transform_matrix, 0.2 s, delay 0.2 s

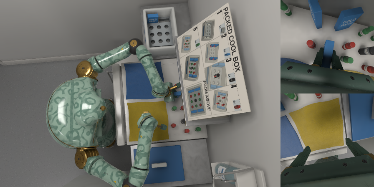R 458 -88 163, 0 0 -100, 0 -100 0, 110. L 650 98 79, 54 3 -84, 5 -100 -1, 24. Base. Camera 423 -138 1277, 1 21 -98, 100 -5 0
right matrix: 1.000 0.000 -0.002 0.458 0.000 -1.000 0.000 -0.088 -0.002 0.000 -1.000 0.163; gripper: 0.110
left matrix: 0.841 0.046 0.540 0.650 0.035 -0.999 0.031 0.098 0.541 -0.008 -0.841 0.079; gripper: 0.024
base: 0.000 0.000 0.000

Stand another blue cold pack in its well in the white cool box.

left matrix: 0.841 0.047 0.539 0.629 0.035 -0.999 0.032 0.101 0.540 -0.009 -0.841 0.097; gripper: 0.000
